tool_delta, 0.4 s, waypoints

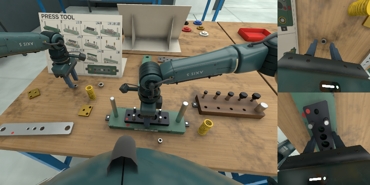R 33 440 270, 1 100 0, 9 0 100, 54. L -319 435 462, 0 100 0, -9 0 -100, 42. Base. Head -5 48. Camera 1327, 0 74 67, 100 0 0

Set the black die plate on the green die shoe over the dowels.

R500499502500500500510 L500500500 B500500500
